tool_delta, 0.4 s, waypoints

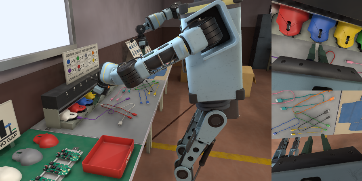R 65 284 1554, 15 99 -2, 9 0 100, 30. L -249 471 1079, -40 91 11, 25 -1 97, 12. Base. Camera 526, 0 35 94, 100 1 0

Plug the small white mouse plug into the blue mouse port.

R500500500 L501500500500500500514 B500500500
